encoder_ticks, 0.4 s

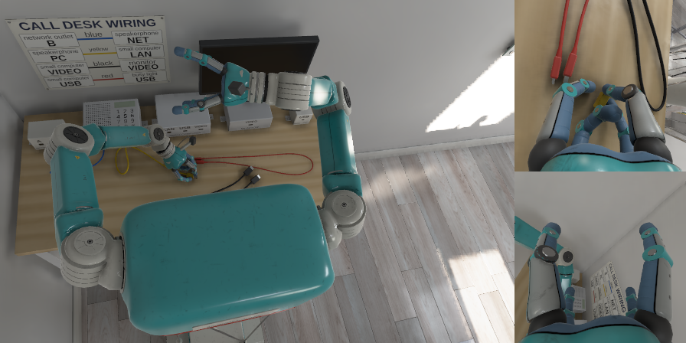R joints 84 31 -20 128 66 -64 134, 305 51 630, 27 96 -7, 96 -27 -4, 126, tips 0 -73 123, 72 0 123, 0 72 123, -72 0 123. L joints 76 29 -108 75 -36 41 -98, 398 33 14, -33 -55 -77, -40 -66 64, 0, tips 0 13 123, 18 0 124, 0 17 79, -20 0 123. Torso joints 483. Base. Camera -165 91 1196, 40 -22 -89, -21 -97 15
3004,2396,1820,3504,2802,1316,3571,126,0,-73,123,72,0,123,0,72,123,-72,0,123,2914,2374,820,2900,1633,2516,937,0,0,13,123,18,0,124,0,17,79,-20,0,123,483,0,0,2048

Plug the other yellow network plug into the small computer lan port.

3004,2395,1819,3503,2802,1317,3570,126,0,-73,123,72,0,123,0,72,123,-72,0,123,2912,2372,819,2896,1632,2517,937,0,0,5,119,-1,0,116,0,17,79,-3,0,117,482,0,0,2048
